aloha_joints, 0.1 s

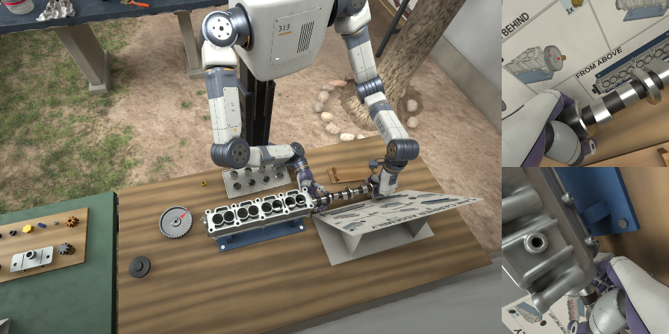R joints 49 17 -116 87 -35 -91 -77, 532 -58 103, 88 17 44, 47 -30 -83, 58, tips 15 11 124, 21 83 126, 4 83 125, -12 84 121, -28 86 109. L joints 29 18 -28 83 30 -86 19, 553 159 55, -40 -4 -92, -91 15 39, 12, tips 16 -32 124, 21 -66 126, 4 -51 125, -12 -52 122, -27 -56 109. Torso joints 826. Base. Camera 721 -444 950, -44 22 -87, 44 90 1
[0.509, 0.314, -0.497, 1.441, 0.515, -1.499, 0.327, 0.12, 0.016, -0.032, 0.124, 0.021, -0.066, 0.126, 0.004, -0.051, 0.125, -0.012, -0.052, 0.122, -0.027, -0.056, 0.109, 0.855, 0.300, -2.027, 1.519, -0.614, -1.581, -1.349, 0.60, 0.015, 0.011, 0.124, 0.021, 0.083, 0.126, 0.004, 0.083, 0.125, -0.012, 0.084, 0.121, -0.028, 0.086, 0.109, 0.826, 0.000, 0.000, 0.000]

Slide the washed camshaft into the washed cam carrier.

[0.507, 0.315, -0.496, 1.442, 0.516, -1.498, 0.325, 0.00, 0.020, -0.069, 0.107, 0.020, -0.045, 0.119, 0.004, -0.045, 0.120, -0.012, -0.055, 0.121, -0.027, -0.057, 0.109, 0.854, 0.299, -2.027, 1.518, -0.613, -1.581, -1.350, 0.60, 0.015, 0.010, 0.124, 0.021, 0.083, 0.126, 0.004, 0.083, 0.125, -0.012, 0.084, 0.121, -0.028, 0.086, 0.109, 0.826, 0.000, 0.000, 0.000]
